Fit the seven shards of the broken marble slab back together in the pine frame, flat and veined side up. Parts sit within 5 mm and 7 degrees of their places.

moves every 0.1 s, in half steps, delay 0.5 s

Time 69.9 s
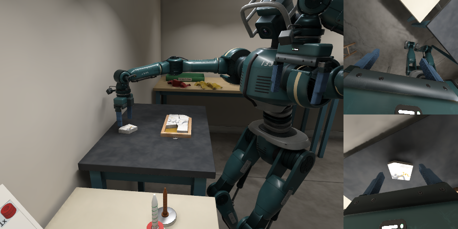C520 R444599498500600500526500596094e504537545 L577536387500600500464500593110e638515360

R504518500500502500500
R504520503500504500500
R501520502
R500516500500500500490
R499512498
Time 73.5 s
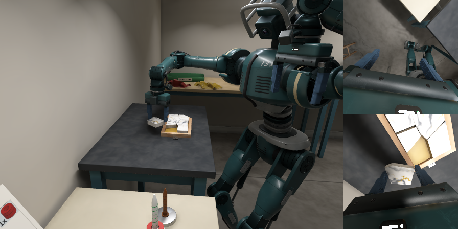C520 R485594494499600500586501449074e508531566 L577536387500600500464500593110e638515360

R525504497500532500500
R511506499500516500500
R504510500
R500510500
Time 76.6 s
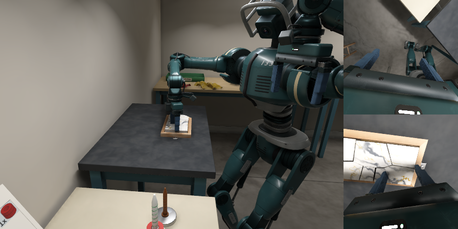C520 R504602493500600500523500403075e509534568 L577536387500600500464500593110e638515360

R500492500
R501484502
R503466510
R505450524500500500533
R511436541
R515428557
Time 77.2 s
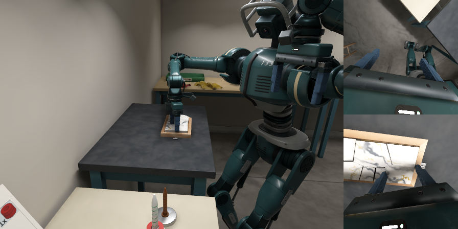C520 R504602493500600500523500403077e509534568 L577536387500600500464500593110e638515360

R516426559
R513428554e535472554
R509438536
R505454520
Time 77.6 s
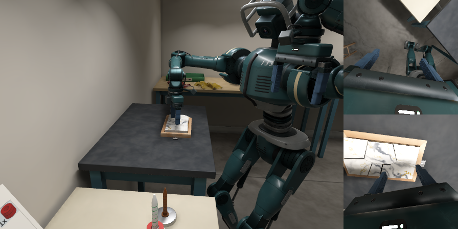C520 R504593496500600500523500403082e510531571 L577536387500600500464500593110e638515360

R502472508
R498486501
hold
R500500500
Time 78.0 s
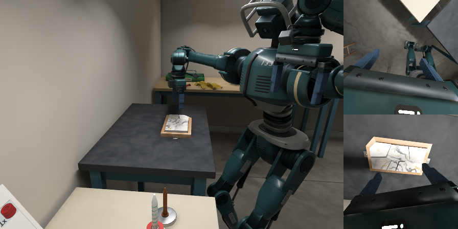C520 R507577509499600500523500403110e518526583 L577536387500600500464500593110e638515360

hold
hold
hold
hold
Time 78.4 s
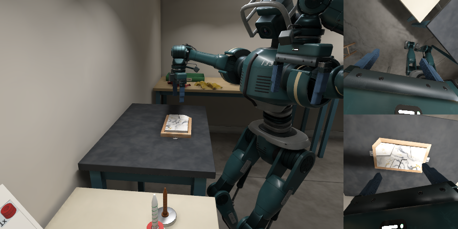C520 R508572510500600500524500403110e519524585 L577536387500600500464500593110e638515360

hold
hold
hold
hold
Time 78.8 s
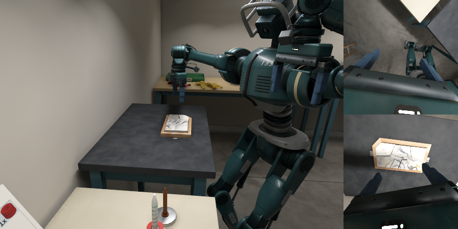C520 R508572510500600500523500403110e519524585 L577536387500600500464500593110e638515360

hold
hold
hold
hold
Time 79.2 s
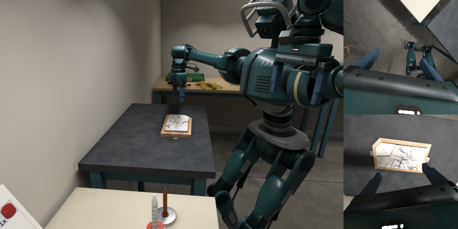C520 R508572510500600500523500403110e519524585 L577536387500600500464500593110e638515360

done
